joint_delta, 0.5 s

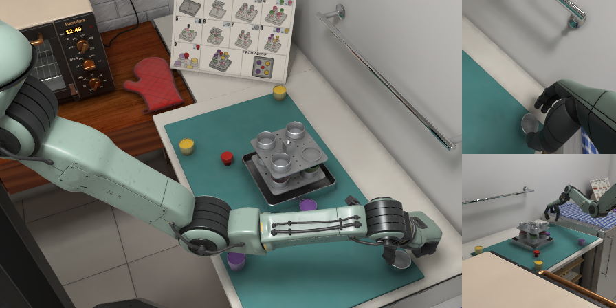R joints 13 40 64 21 -74 -35, 802 -78 869, 0 0 -100, 93 37 0, 54, tips 19 19 148, 31 93 150, 8 93 150, -13 48 79. Torso joints 623. Camera 385 -657 1866, 5 69 -72, 99 -13 -6

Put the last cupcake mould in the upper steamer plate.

R498491456501554485499t500500500i500499500m500499500r500500500
